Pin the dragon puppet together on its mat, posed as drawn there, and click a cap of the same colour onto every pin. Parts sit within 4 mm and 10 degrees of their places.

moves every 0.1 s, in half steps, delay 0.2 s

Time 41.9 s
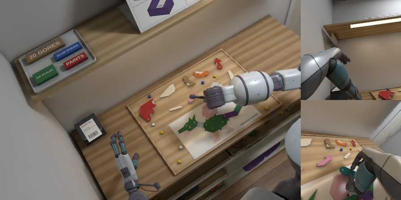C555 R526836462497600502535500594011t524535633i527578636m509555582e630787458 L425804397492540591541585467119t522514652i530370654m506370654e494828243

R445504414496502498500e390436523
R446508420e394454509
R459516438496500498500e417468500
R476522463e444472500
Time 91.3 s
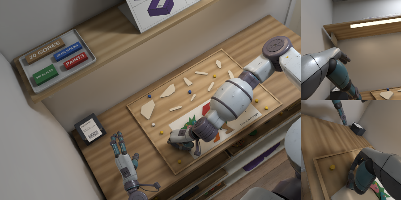C555 R482846408500600500408500540004t524540633i527574636m508554593e595759468 L425804397492540591541585467119t522514652i530370654m506370654e494828243

Rm500500496
hold
R500498500m500500498
R500484500
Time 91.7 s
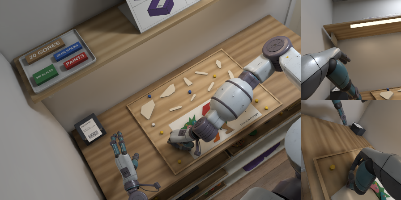C555 R482846408500600500408500540003t524541633i527573635m508554587e595759468 L425804397492540591541585467119t522514652i530370654m506370654e494828243

R503466505500502500500
R512452525500508500500
R525452550500516500500e539464514
R539468574500520500500e556468516
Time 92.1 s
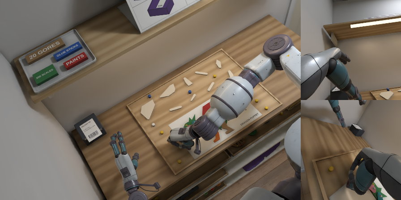C555 R483841409500600500409500541003t524541633i527573635m508554586e595757468 L425804397492540592541585467119t522514652i530370654m506370654e494828243

R546486589500524500500e569480515
R547506588499524498500e567494512
R539510579500522500500e557498506
R527518554502516499500
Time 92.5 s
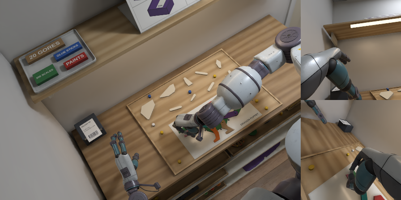C555 R491836425500600500416500554003t524541633i527573635m508554586e607751471 L425805397492540591541585467119t522514652i530370654m506370654e495828243

R513524527
R504518507
hold
R500500500500502500500
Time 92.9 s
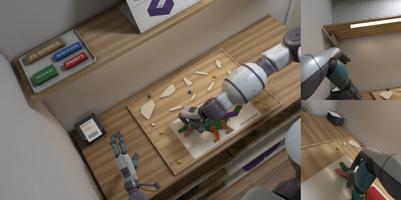C555 R496840434500600500421500562003t524541633i527573635m508554586e615752472 L425804397492540591541585467119t522514652i530370654m506370654e494828243

hold
R499500498500500500500
hold
hold
hold
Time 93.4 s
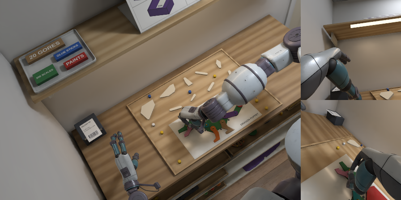C555 R496840434500600500422500563003t524541633i527573635m508554586e615753472 L425804397492540591541585467119t522514652i530370654m506370654e494828243

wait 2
R497502499
hold
R499506498
R500508500
R500510500
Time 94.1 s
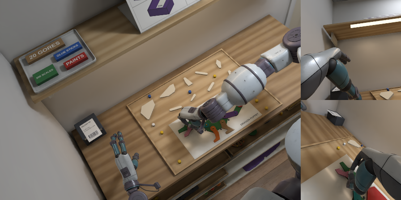C555 R495841434500600500422500562003t524541633i527573635m508554586e615753472 L425804397492540591541585467119t522514652i530370654m506370654e494828243

R500510500
hold
hold
hold
